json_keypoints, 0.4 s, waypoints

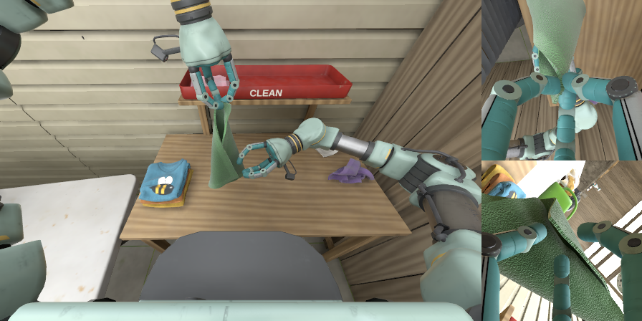R 416 -14 254, -35 89 -30, -35 18 92, 36, tips 0 -26 146, 22 13 147, -22 13 147. L 451 47 450, -1 -18 -98, 91 41 -8, 0, tips 0 8 142, 3 -6 141, -8 2 141. Base. Head 0 48. Camera 105 -1 640, 67 0 -75, 0 -100 0
{"right": {"points": [457.2, -120.5, 289.8, 425.4, -18.7, 228.0, 406.1, -8.8, 279.3], "thumb": [0.0, -25.9, 146.5], "index": [22.4, 13.3, 146.6], "middle": [-22.2, 12.7, 146.5]}, "left": {"points": [452.0, 67.5, 568.6, 460.4, 50.6, 449.7, 442.3, 42.4, 451.3], "thumb": [0.0, 8.2, 142.4], "index": [2.8, -6.0, 141.2], "middle": [-7.8, 2.5, 140.5]}, "base": [0.0, 0.0, 0.000], "head": [0.000, 0.838]}

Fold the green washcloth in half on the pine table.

{"right": {"points": [449.5, -94.4, 283.5, 417.1, 7.2, 221.9, 398.4, 17.2, 273.4], "thumb": [0.0, -25.8, 146.5], "index": [22.3, 13.4, 146.6], "middle": [-22.1, 12.5, 146.5]}, "left": {"points": [451.8, 67.8, 568.5, 473.4, 56.3, 448.6, 429.8, 36.5, 452.3], "thumb": [0.0, -13.8, 126.1], "index": [-23.3, 12.9, 114.2], "middle": [22.1, 12.2, 115.3]}, "base": [0.0, 0.2, 0.000]}
